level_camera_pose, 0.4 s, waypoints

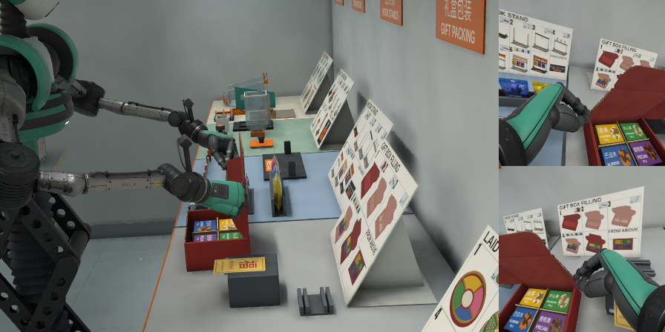R -70 515 1543, 6 64 76, 100 0 -7, 0, tips 14 42 124, 24 50 125, 6 49 125, -10 42 59, -22 41 53. L -95 514 1895, 16 64 -75, -98 0 -21, 0, tips 14 -39 124, 23 -46 124, 6 -49 125, -10 -41 61, -21 -40 55. Base. Camera 697, -2 26 96, 100 6 0
R482629636506564576600500493000t500500500i500500500m500500500r500500500l500500500 L476629724516564425402500479000t500500500i500500500m500500500r500500500l500500500 B500500500

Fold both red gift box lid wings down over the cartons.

R476629646505564577600500493000t501505498i498497499m500497498r501500498l500501499 L472629713516564425402500479000t501495499i501500500m500502500l501500500
